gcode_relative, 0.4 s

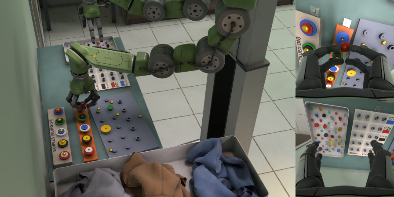R 395 -419 164, 0 0 -100, 0 100 0, 126, tips 18 -74 147, 18 74 147, -18 74 147, -18 -74 147. L 547 -61 54, 0 0 -100, -99 -13 0, 19, tips 18 18 131, 18 -17 132, -18 -9 128, -18 9 128. Base. Camera 803 1208 1174, -30 -70 -65, -92 38 0

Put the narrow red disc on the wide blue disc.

T2 G91 G1 X8.2 Y-9.8 Z-11.0 A-0.1 B-1.0 C0.0 S3.9
